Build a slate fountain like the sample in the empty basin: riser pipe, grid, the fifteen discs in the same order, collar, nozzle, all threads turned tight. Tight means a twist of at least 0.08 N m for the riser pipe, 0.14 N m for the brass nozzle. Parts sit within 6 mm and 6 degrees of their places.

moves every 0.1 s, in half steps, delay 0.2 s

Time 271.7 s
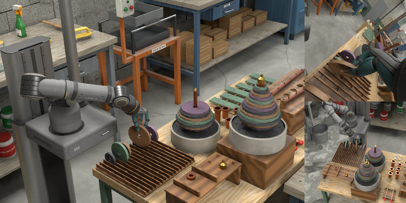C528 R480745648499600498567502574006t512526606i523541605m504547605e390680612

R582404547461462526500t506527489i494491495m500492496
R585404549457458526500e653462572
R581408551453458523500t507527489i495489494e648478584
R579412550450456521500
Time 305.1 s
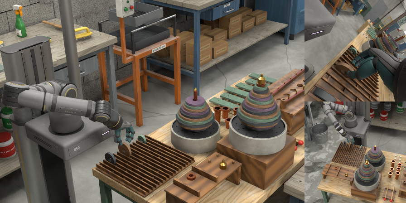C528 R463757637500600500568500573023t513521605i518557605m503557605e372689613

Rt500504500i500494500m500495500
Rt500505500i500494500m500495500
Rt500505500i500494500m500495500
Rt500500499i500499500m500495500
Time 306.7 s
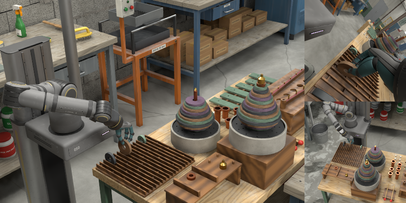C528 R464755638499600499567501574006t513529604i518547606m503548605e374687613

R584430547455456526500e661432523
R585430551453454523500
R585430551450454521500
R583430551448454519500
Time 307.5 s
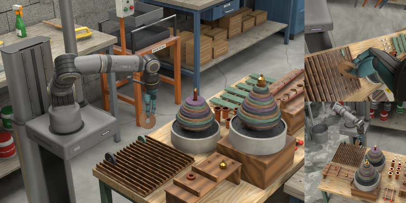C528 R490731650487582445519557580006t512529604i518547606m503548605e422668626

R577444548446454498500e578510584
R577450548444454494500e568514581
R576456546445452490500e554516576
R576462544445452486500
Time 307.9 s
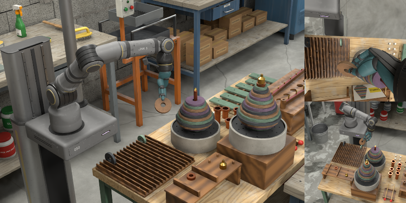C528 R505719658504560420497580560006t513529604i518547606m504548605e439667641

R576468542448452482500
R574474540450452481500
R569478535454456479500
R561484530462460480500
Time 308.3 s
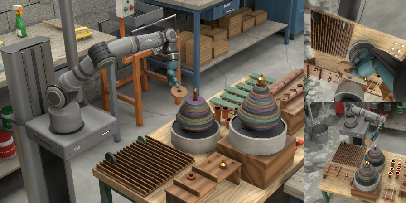C528 R519711666531530410490595529006t512529604i518547606m504548605e447670654

R544500523474470483500
R527514513483480490500
R514516505
R504510500496496498500
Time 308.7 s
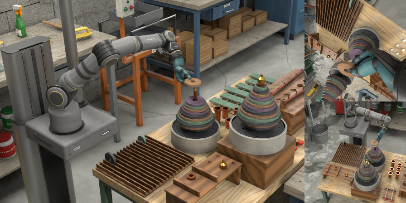C528 R531707672554504416498600503006t512529604i518547606m504548605e450671661

hold
hold
Rt503518494
hold
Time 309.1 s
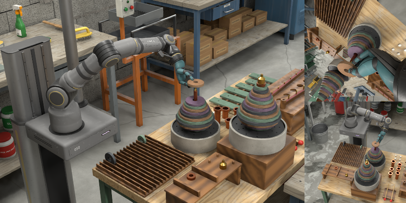C528 R533709673557499418500600499006t513529604i518547606m504548605e450672662

hold
hold
R498498496
hold
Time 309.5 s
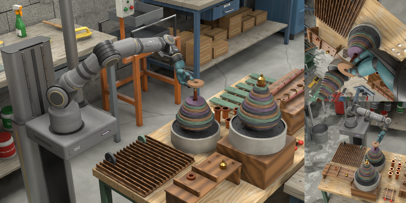C528 R533710673557499418500600499006t513529605i518547606m504548605e450672662

hold
hold
R498512500
R498524500
R498530500502500500500
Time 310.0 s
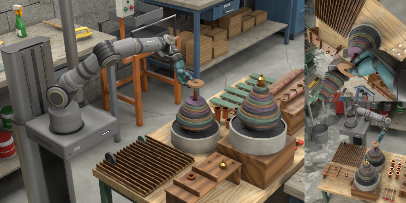C528 R533710672557499418500600499006t513529605i518547606m504548605e450672661

R500530498
R500526498504500502500e509512493
R498524498506500505500e509512491
R498520498508500505500
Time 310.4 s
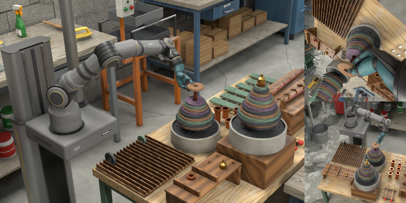C528 R533714673557500418500600500006t513529605i518547606m504548605e451673661

R498518498510500505500
R500512498515500510500
R500508498523500514500
R500504496530502519500
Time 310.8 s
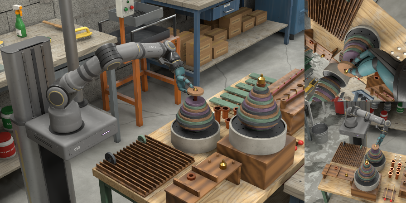C528 R533718673557505418497600504006t513529605i518547606m504548605e452674660

R500502496534502522500
R500500496534500522500
R500500496534500520500
R500500496528500517500
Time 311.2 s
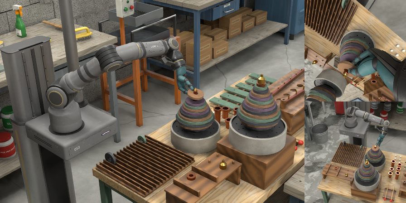C528 R533720672555523420487597520006t513529605i518547606m504548605e453675657

R500500496521500512500
R500500496511500507500
hold
hold
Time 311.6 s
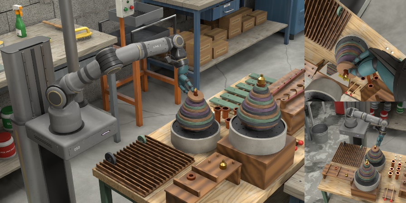C528 R533721672552543426477590536006t513529605i518547606m504548605e453677654

R498500498
hold
Rt503514496i499490496m500495498
Rt501505499i499496499m500498499
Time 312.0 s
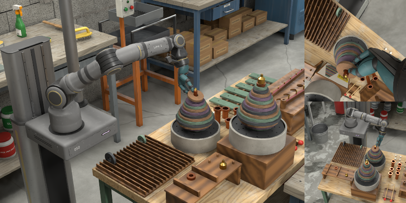C528 R533721672551545427476589538006t513529605i518547606m504548605e453677654

R498498498t500499500i500501500m500501500
R498496498t500499500i500501500m500501500
R498494498t500498500i500502500m500502500
R498494500t500498500i500502500m500502500
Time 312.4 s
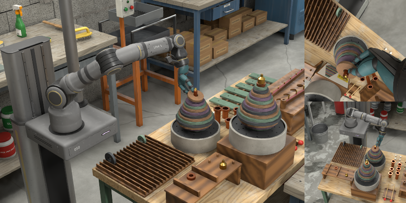C528 R533721672551545427476589538009t513527605i518548606m504549606e453677654

R496492504t500495499i500507499m500505499
R491492511t500490500i500514499m500511499
R484490520t500492500i499511499
R481488526t500495500i499506500m500506500e499498508
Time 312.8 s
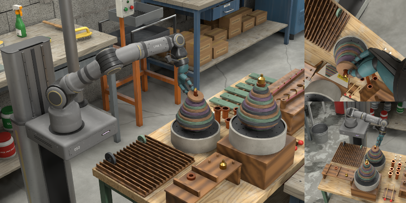C528 R532720673551545427476589538017t513524605i518553606m504554605e453677654

R479484528500504500500i499500500e501498512
R481470526500514500500i500499500m500499500e505500525
R478458520502524502500
R458470496511536507500
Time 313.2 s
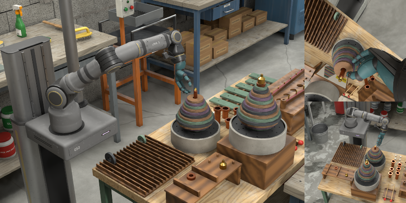C528 R529718677550545426476589538031t513518605i517561605m504562605e453676656

R435494467523544510500
R414516439533548513500
R403530426539548512500e440474397
R398538421543548511500e425476388
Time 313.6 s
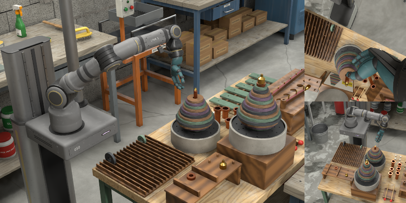C528 R521715676531553421482585550030t513518604i518561605m504561605e452674656

R398542419543548509500e409482388
R396542419546548505500e394486395
R394544417546548503500e380496399
R392542416546548499500e367506406
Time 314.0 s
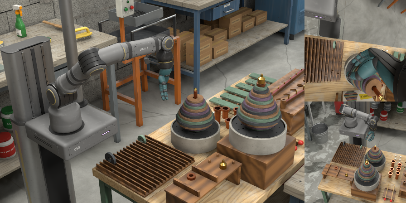C528 R503722663507573431496569572030t513518604i518561605m504561605e439669638

R392544416545548497500e356520413
R392544416543548492500e343534425
R392544416543548490500e333548441
R392542416542548486500e323562460
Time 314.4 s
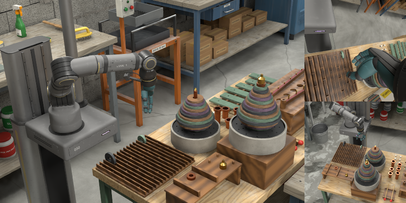C528 R484731649491588454519547586030t513518604i518561605m504561605e417670621

R392542416540548484500
R392544418538548480500
R395546423534546479500
R412554435528538481500
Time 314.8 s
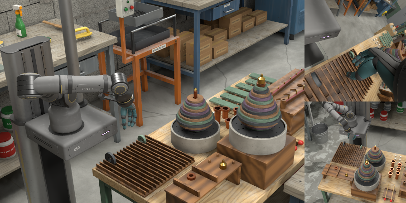C528 R465739636490598481547522585030t513518604i518561605m504561605e386680612

R433564451520530484500
R461568470511518491500
R479562486
R495540493502502500500
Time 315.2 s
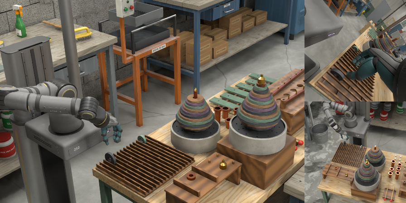C528 R450749626500600499567501574030t513518604i518561605m504561605e361694619

hold
hold
hold
hold
